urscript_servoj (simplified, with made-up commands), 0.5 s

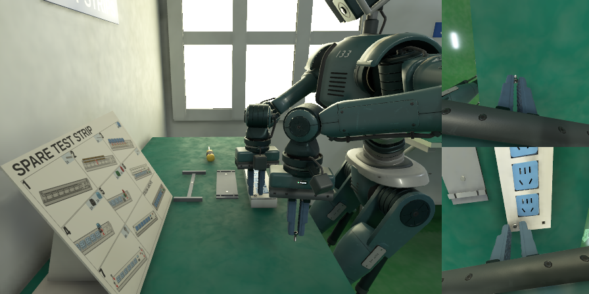R joints 56 -15 -73 75 -129 103 164, 360 159 50, 0 0 -100, -99 -11 0, 15. L joints 73 93 -88 124 -97 77 114, 310 400 87, 0 -1 -100, 99 -13 0, 8. Torso joints 387. Base. Camera 453 887 402, 0 -96 -30, -100 0 0
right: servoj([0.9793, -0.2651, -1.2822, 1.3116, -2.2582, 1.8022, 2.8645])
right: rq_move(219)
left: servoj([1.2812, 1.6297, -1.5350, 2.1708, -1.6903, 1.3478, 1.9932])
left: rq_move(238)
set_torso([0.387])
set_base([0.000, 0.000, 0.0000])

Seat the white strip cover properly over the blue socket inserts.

right: servoj([0.9730, -0.2626, -1.2886, 1.3039, -2.2627, 1.7902, 2.8594])
right: rq_move(254)
left: rq_move(255)
set_base([0.000, 0.000, 0.0001])
